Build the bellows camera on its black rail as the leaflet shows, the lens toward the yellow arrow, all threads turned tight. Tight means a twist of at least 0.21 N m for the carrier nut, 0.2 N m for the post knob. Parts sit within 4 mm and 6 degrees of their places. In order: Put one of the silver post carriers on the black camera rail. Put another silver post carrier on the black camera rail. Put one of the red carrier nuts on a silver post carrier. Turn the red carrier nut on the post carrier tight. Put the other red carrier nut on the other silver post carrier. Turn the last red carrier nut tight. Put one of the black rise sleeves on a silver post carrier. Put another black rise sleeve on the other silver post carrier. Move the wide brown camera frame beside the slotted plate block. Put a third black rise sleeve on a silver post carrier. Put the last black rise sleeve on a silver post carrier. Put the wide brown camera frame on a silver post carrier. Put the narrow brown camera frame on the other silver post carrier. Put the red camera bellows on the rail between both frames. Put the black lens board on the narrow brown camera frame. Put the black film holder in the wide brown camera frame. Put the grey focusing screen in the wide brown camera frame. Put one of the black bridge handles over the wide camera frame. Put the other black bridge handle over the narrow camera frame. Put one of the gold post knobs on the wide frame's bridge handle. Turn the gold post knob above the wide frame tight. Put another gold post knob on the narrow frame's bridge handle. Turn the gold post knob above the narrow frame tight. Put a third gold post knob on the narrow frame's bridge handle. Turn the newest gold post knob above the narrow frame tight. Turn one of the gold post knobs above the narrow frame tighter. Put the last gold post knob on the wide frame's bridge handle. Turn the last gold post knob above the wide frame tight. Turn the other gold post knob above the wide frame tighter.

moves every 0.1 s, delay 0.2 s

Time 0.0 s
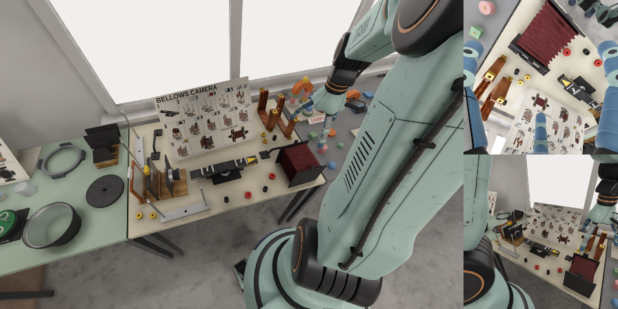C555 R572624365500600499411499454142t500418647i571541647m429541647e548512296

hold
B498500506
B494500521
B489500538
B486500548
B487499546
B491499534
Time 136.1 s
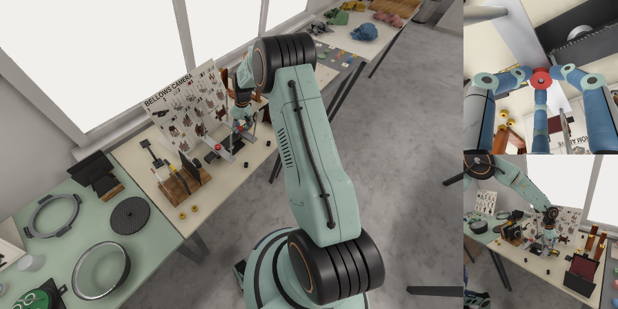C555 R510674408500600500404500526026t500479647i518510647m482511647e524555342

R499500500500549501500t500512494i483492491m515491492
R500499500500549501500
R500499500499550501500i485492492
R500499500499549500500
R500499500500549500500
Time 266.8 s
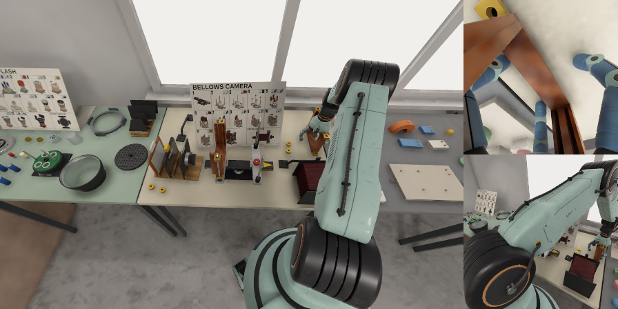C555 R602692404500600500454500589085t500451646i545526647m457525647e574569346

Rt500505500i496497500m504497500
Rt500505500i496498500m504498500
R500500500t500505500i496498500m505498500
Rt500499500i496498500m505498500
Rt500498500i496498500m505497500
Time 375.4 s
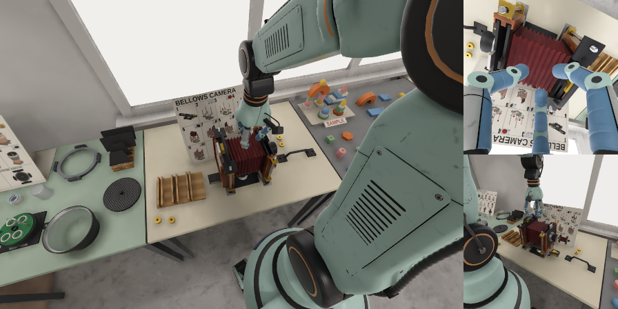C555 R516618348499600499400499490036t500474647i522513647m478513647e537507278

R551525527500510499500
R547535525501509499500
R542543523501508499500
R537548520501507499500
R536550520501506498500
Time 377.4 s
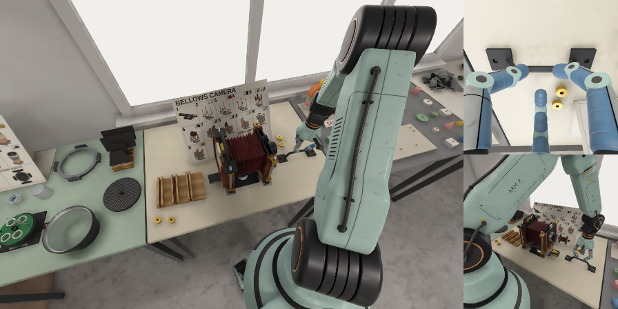C555 R578677380499600500404500529036t500474646i522513647m478513647e560542334

R500518500
R500512500
R500506500
hold
hold
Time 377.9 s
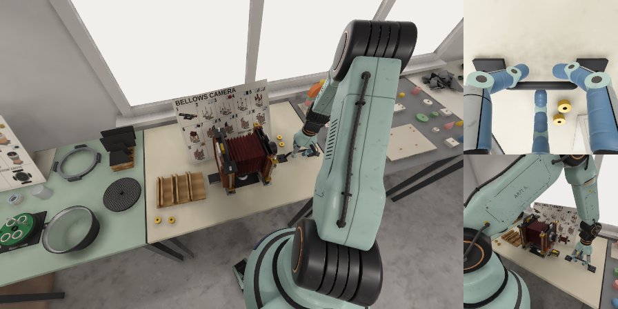C555 R577687380499600500404500529036t500474646i522513647m478513647e561548339

Rt500506500i494496500m505497500
Rt500512500i489493500m511494500
Rt500512500m511494500
Rt500504498i494497497m506497497
Rt500503500i497498499m503498499
Rt500504499i494497498m505497498
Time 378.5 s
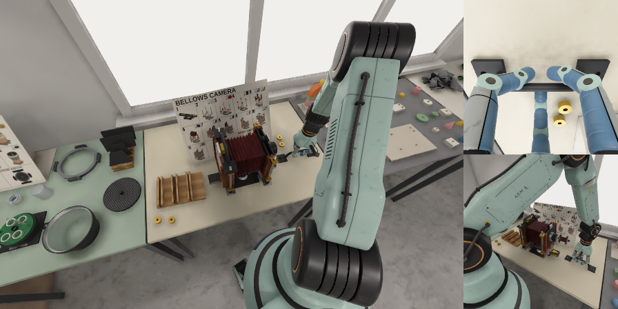C555 R577687380500600500404500529016t500485647i514508647m486508647e561548339

Rt500508497i490494496m509494496
Rt500508496i490494494m510494494
Rt500504498i495497497m506496497
Ri496498498
hold
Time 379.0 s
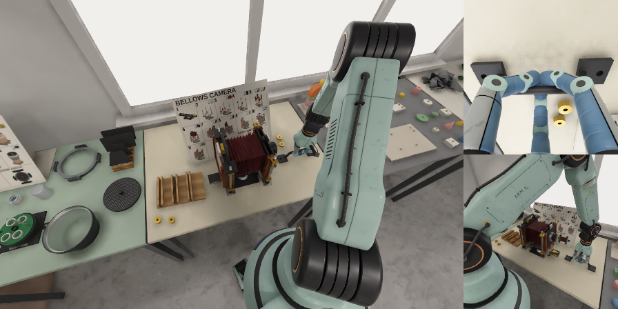C555 R577687380500600500404500529000t500491644i506503644m493504644e561548339

Rm504498498
Rt500502500i497499499
R500498500t500501500i498500499m502499499
R499489500i499500500
R498479499500498500500t500500501m501500500
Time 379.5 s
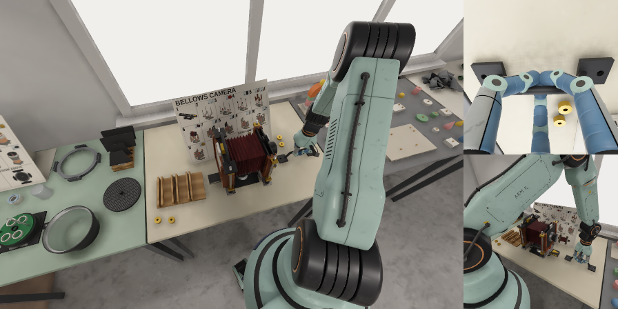C555 R577687380500600500404500529000t500491645i506503644m493504644e561548339

R495466497500495500500
R492457496500493500500i500501500m501500500
R491451496500491500500
R490449495499490500500i500500501m500500501
R490448495499490500500i500500501
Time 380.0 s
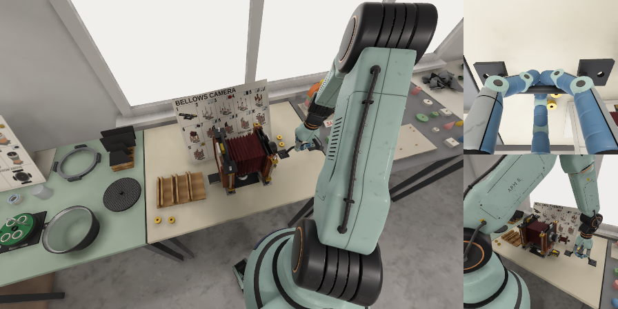C555 R575673379500600501403499523002t500490646i507504645m492505645e558538332

R489449495499490500500t500499500
R489449495499489500500
R488449495500488500500
R483452493500483500500
R476457490499477500500t500501500
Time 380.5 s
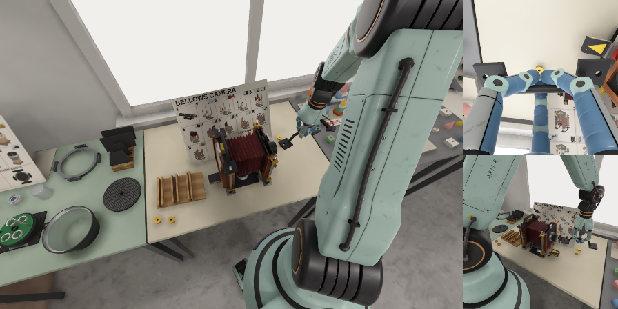C555 R569642376500600500400500501004t500490646i507504646m491505647e550520311

R472464488499473500500
R471471488499471500500
R471480487499471501500
R471487487499471501500
R471491488500471500500
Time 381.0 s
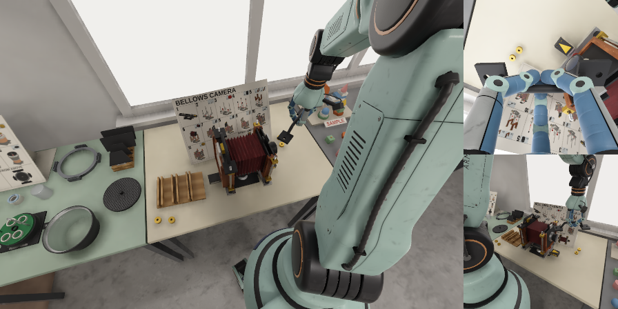C555 R557623371500600500408501461004t500490646i507504646m491505647e544513298

R471494487500471500500
R471497487499470501500
R472499488499471501500
R475500490500475500500
R478502490500479500500
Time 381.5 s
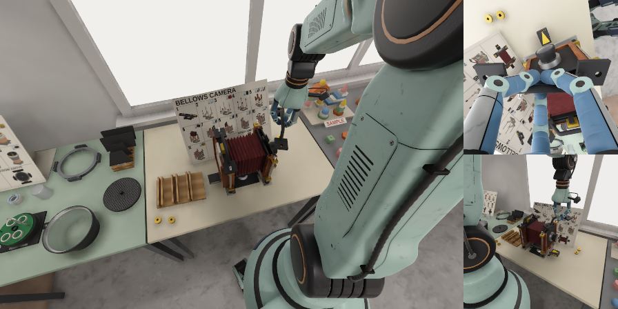C555 R541618364500600500443500418004t500490646i507504646m491505647e540510289

R484502493499484501500
R490501496499490501500
R495501498500495500500
hold
hold
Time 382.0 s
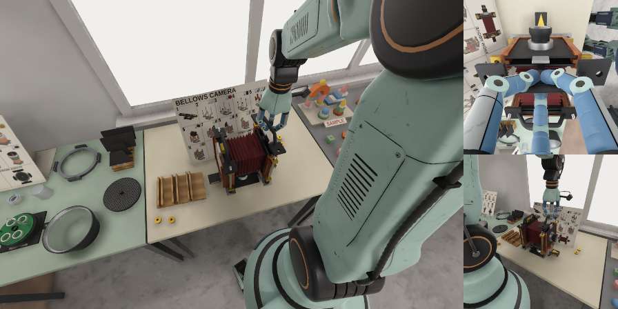C555 R530619360500600499476499403004t500490646i508504646m491505647e538509287

hold
R501502500501503500500
R502505500503506499500
R501507499503505499500
R500507499501503499500
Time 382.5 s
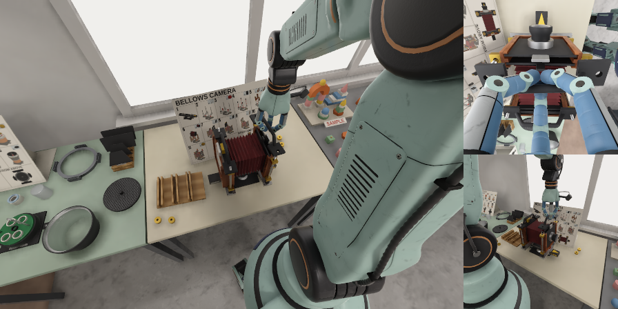C555 R530620359501600500474501403004t500490646i508504646m491505647e538509286

R501505500
R501503501
hold
hold
hold
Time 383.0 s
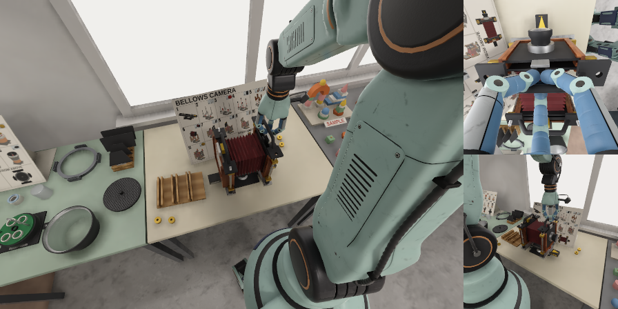C555 R531623359502600502471502404004t500490646i508504646m491505647e538509287

R499500500501500500500
R499502500501499499500
R499503499501499498500
R499504500
R500505500
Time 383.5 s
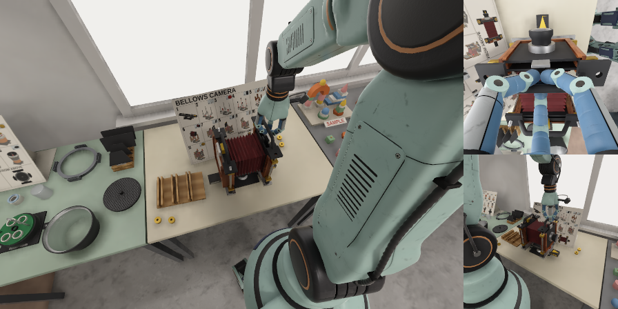C555 R530623359503600503471504404004t500490646i508504646m491505647e537509287

R500506500
R500505500
R500505500
R500505500
R500505500
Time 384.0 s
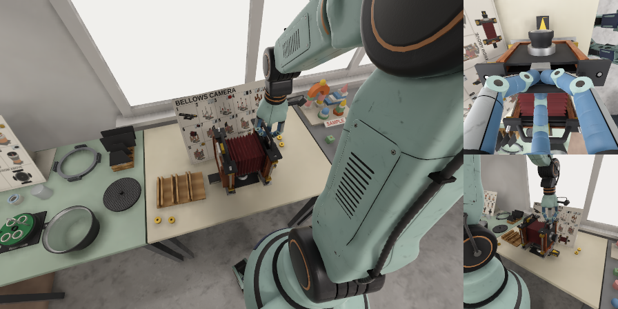C555 R530626359504600503472504404004t500490646i508504646m491505647e537510289

R500504500
hold
hold
hold
Rt500499500i501501500m500500499
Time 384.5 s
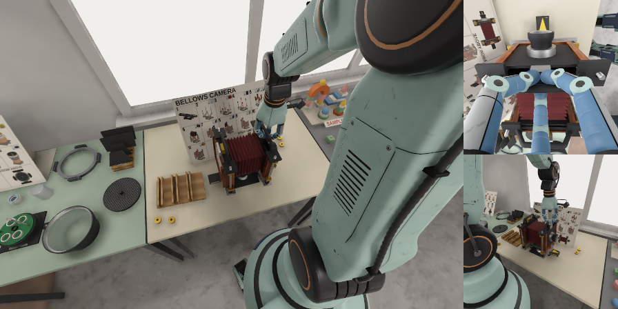C555 R530628359504600503472504404004t500490646i508504646m491505647e537510290

R500499500t500493501i506504501m495503500
Rt500488500i511507500m490506500
Rt500488500i512507500m490506500
Ri509505500m492504500
Ri505503500m496502500
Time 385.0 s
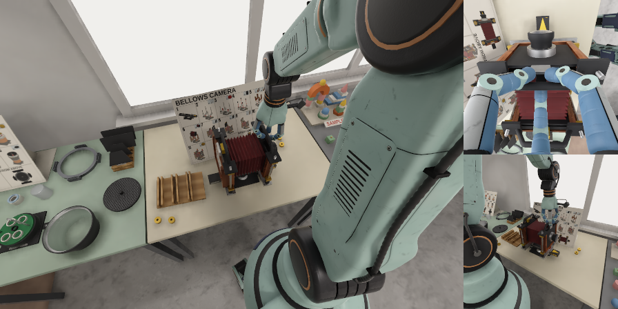C555 R530628359504600504472504404024t500479647i517510646m483510647e537510290

Ri501501500
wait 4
R500499500
hold
hold
hold
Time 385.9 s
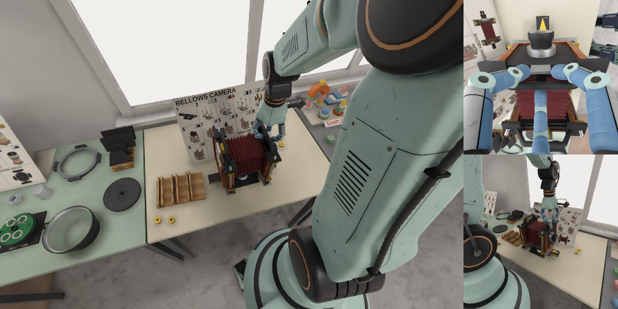C555 R530628359504600504472504404032t500476647i521512646m479512647e537510289

R500491500t500497500i503501500m498501500
R500482499
R498483498500499500500m498501500
R494488496499498500500
R483488490499495500500
R470486482500491500500
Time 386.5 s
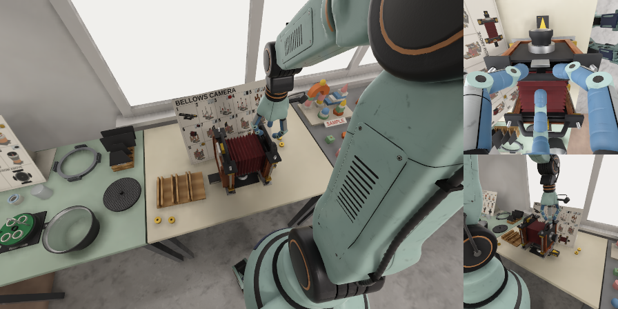C555 R530622359504600504472504404037t500473647i523513646m477513647e537509285

R458491473500488501500
R449496469499486501500
R446499468498485501500
R446502467498484501500
R447507468499485502500
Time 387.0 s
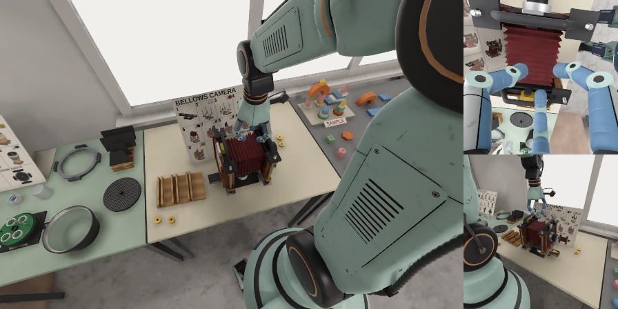C555 R509617347503600504492504400038t500473647i523513646m477513647e537507276

R450514470499486502500
R455528473498487501500
R459540476498489501500
R462547478499490502500
R464549479499490502500
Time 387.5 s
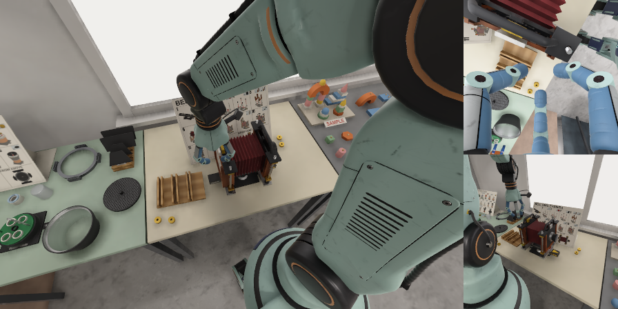C555 R482626330502600503519502402038t500473647i524513646m477513647e528509282

R465549479499490501500
R465549479499490501500
R464549479499490502500
R464549479499491502500
R465549479499491501500
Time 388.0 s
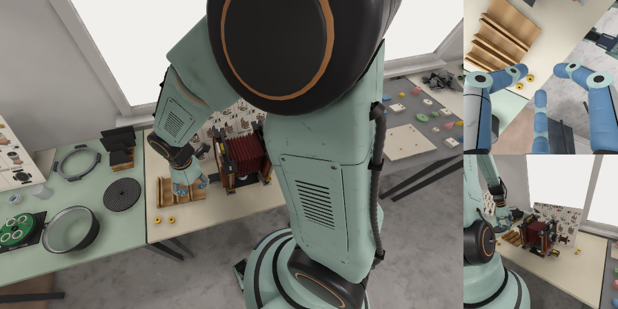C555 R464650319502600502536501407038t500473647i524513646m477513647e509517290

R466549479499490501500
R469544482500491501500
R474537484500493501500
R481526488499495501500
R488518493499496501500
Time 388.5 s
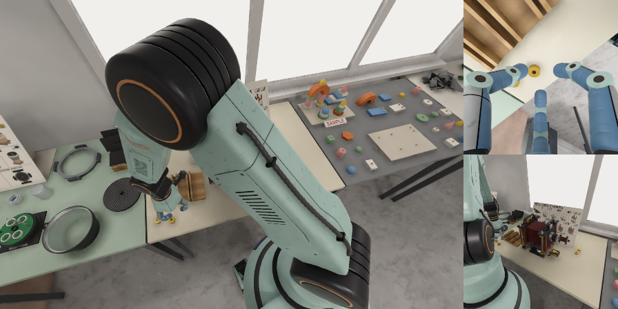C555 R446675308501600500552500414038t500473647i524513646m477513647e484535294

R494509497
R498503499
hold
hold
hold
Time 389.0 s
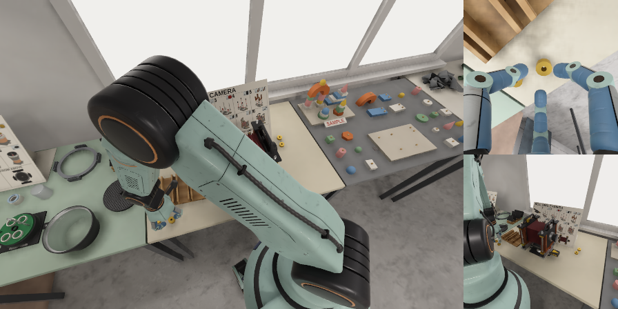C555 R440684305500600500556499417038t500473647i524513646m477513647e477542294

R501502500
R501504499
R502505499
R502505500
R501505500
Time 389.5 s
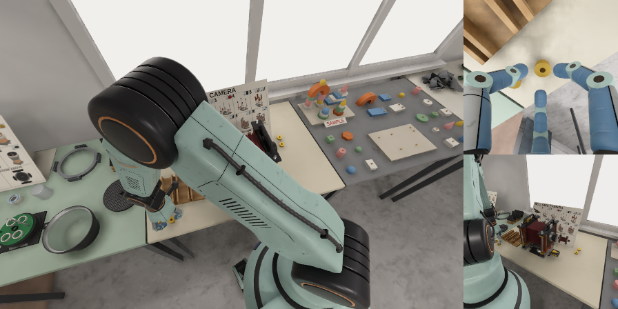C555 R440685304500600499556499417038t500473647i524513646m477513647e476542294

R501505499
R501504499
R500505500
R500505500
R500505500
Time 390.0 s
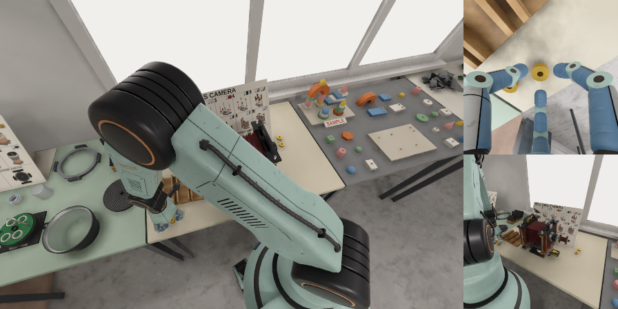C555 R441687304500600500556500417038t500473647i524513646m477513647e475544294

R500505500
R500505500
R500505500
R500505500
R500505500
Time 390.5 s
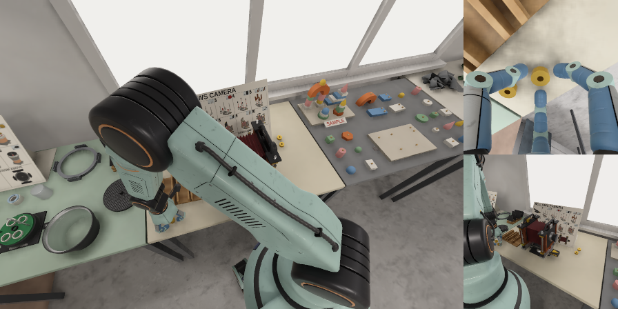C555 R441691304500600500556500417038t500473647i524513646m477513647e474547295

R500504500
R500500500
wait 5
Rt500502500i499500500m502499500
Rt500505500i496498500m504498500
Rm504498500
Rt500505500i496498500m504498500
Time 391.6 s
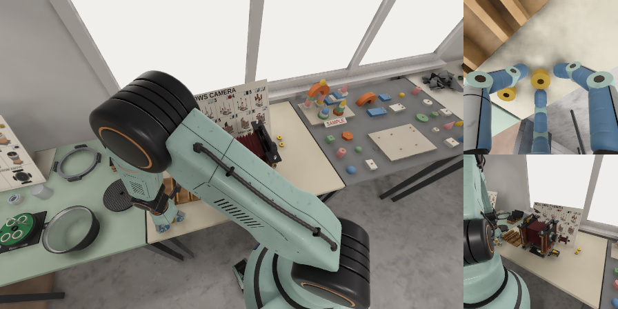C555 R441692304500600500556500417036t500474647i523513646m477513647e473547295

Rt500505500i496498500m504498500
Rt500505500m504498500
Rt500505500i496498500m504498500
Rt500501500i496498500m504497500
Rt500502498i497498498m503498498
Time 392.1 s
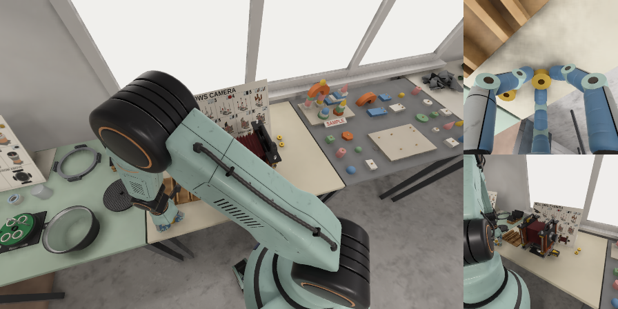C555 R441692304500600500556500417024t500481647i518510646m483510647e473547295

Rt500506497i493496496m507496496
Rt500510496i490494495m511494494
Rt500509496i490494495
hold
hold
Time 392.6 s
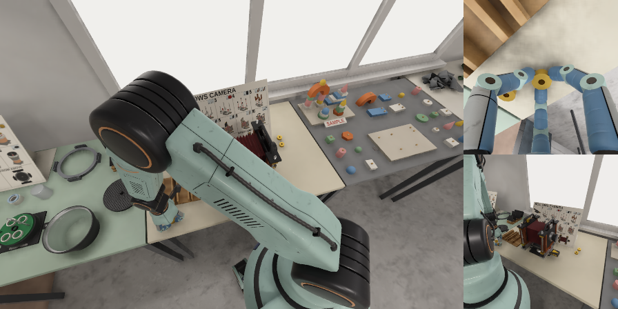C555 R441692304500600500556500417020t500483646i517510646m484509646e473547295

R501494500
R503487501500501500500
R511475504500505500500
R519464508500509500500
R528458512500512500500
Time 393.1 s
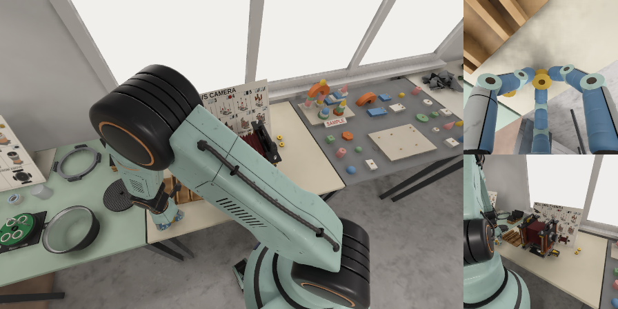C555 R442688304500600500555500417020t500483646i517510646m484510646e475545295

R534456514500514500500
R536454514500515500500
R537454514500515499500
R536455515500515499500
R536455515500516499500
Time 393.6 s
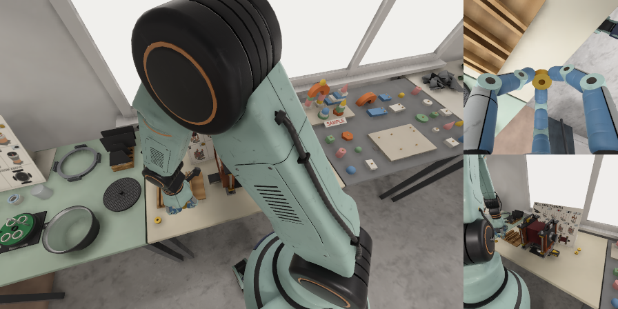C555 R461661312499600500530500405020t500483646i517510646m484510646e500522293

R536455515500516499500
R536454515500515499500
R536454515500515499500
R535455515500516499500
R534462514500515499500
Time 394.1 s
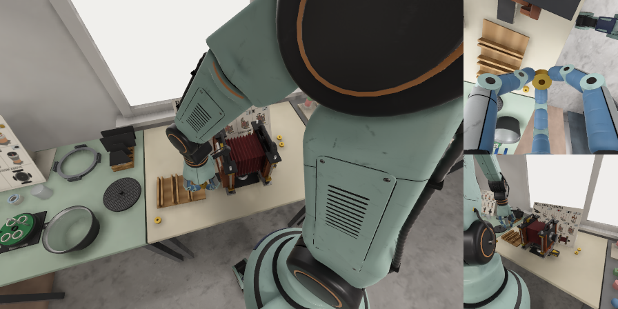C555 R478639319499600500504501400020t500483646i517510646m484510646e522511284

R531471513500513499500
R525483511500511499500
R519494509500508499500
R514501507500507499500
R512503505500506499500
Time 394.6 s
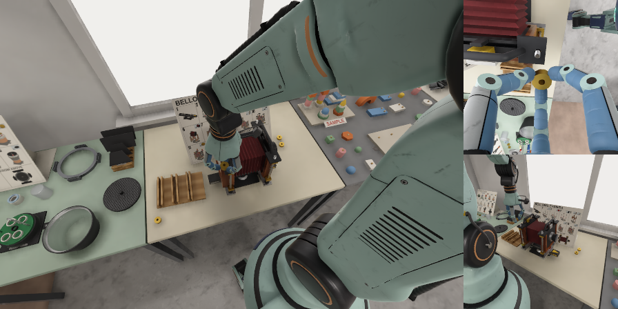C555 R495623326499600501480500402020t500483646i517510646m484510646e538506272

R507502503
hold
R500500501500500499500
hold
hold
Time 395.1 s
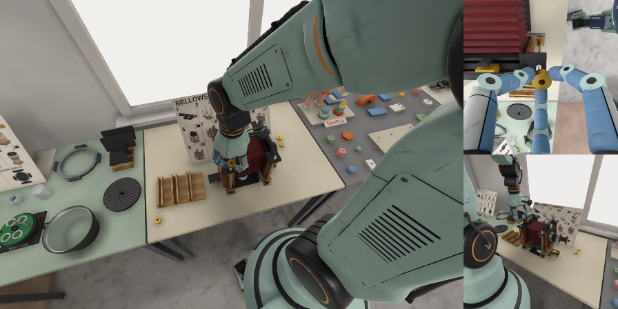C555 R499624328499600501473500404020t500483646i517510646m484510646e539506271

R500502500
R499504501
R499504502
R499504502
R499504501
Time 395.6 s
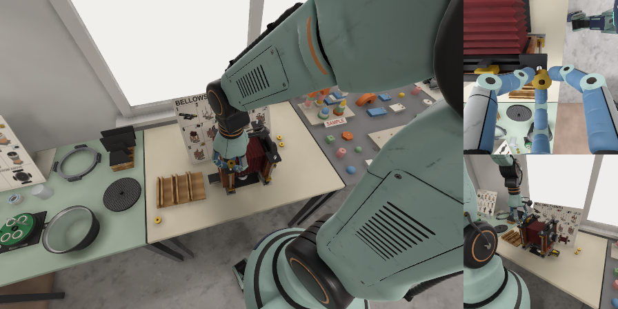C555 R499625328500600500473500404020t500483646i517510646m484510646e538506273

R499504501t500507497m509493495
R499504501
R500505501
R500505500
R500504500
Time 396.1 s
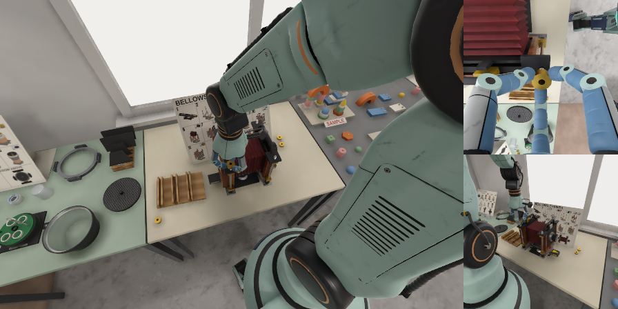C555 R498628329500600500473500404020t500483646i517510646m484509646e536507275

R500504500
R500505500
R500505500
R500504500
hold
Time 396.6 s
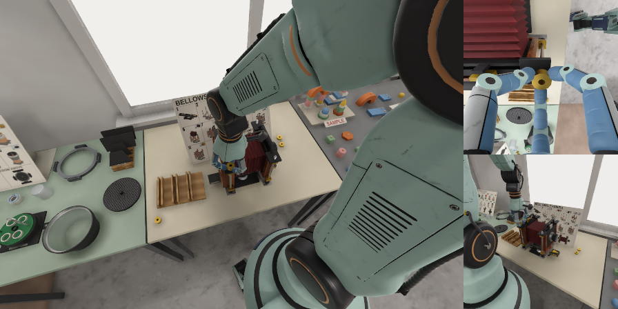C555 R498630329500600500473500404020t500483646i517510646m484509646e535507276

hold
hold
R500500500500520501500t500509496i488492494m512493494
R500500500500540501500t500511495i485491492m514491492
R501500500499547500500m514491492
R500499499499547500500i484492491
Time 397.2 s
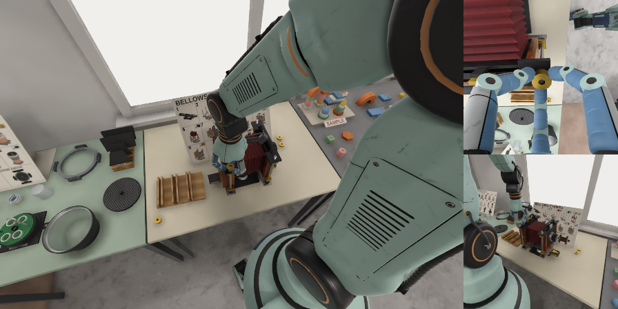C555 R498631329499600501454500411020t500483646i517509646m485509646e535507277

R500499499500547501500
R500499499500544501500
R500499499500527500500
R500499499500510500500
hold
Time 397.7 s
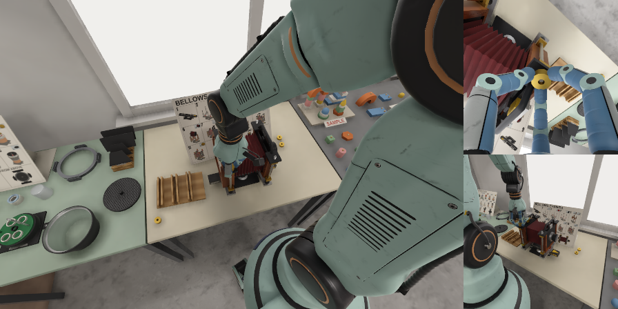C555 R498631329500600501405500470020t500483646i516509646m485509646e535507276

hold
R500500500
hold
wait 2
R500499499500504500500t500507497i491495496m509495496
Rt500501499i498499499m502499499
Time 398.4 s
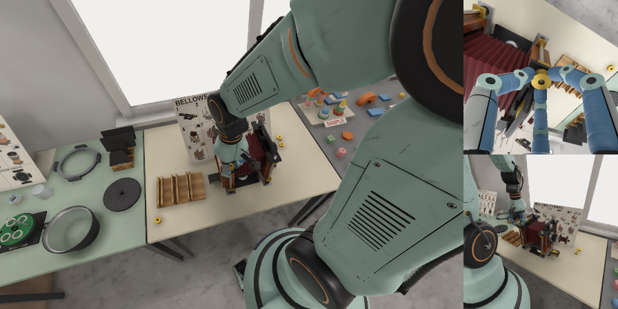C555 R498631329500600501402500478020t500483646i516509645m485509646e535507277

R500500500500484500500t500498500i501501500m499501500
R500500500500460500500t500497500i503502500m497501500
R500500500500449499500
R500500500500447499500
R499500500500447499500t500498500i499499500
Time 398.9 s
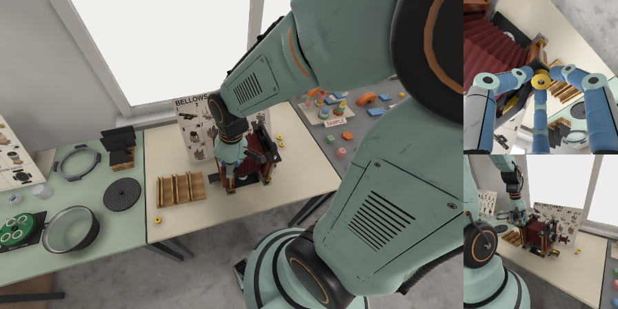C555 R498631329500600501422500438026t500480646i519511646m482510646e535507277

R500500500500451500500i500499500m499501500
R500500500500470500500t500498500i500500501
R500500500501489500500
Ri501501500
hold
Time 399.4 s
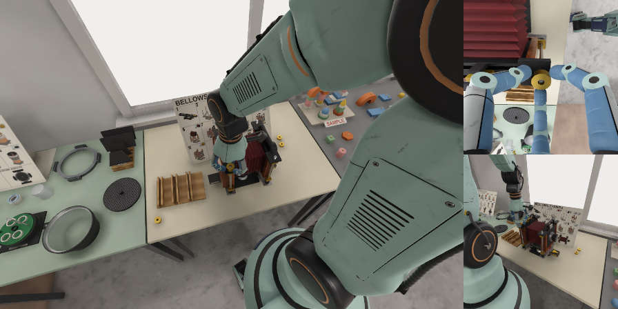C555 R498631329500600500477500403029t500477646i519511646m481511646e535507277

Rt500505500i496498500m504498500
R500499500500498500500i496498500
R500499500500495500500t500505500m504498500
R500499500500498500500t500499500i500500499m504498500
R500500500500506500500t500502499i497498499m503499499
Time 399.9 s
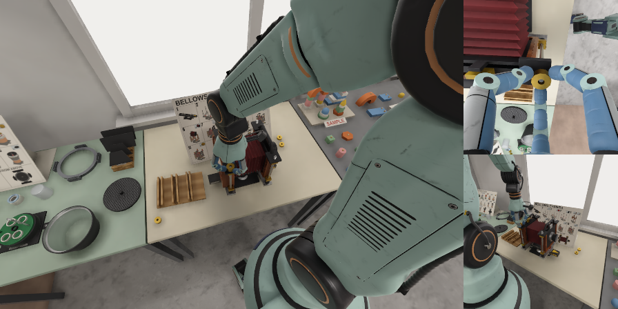C555 R498630329500600501481501402023t500481647i518510647m483509647e535507276

R500500500499524500500t500507497i491495496m508496496
R500500500499541500500t500509497i490494496m509495495
R500500500500549501500t500509497i488495495m510493495
R500500500500550501500t500509496i487495494m511492494
R500500500500550500500t500510495i485494493m513491493
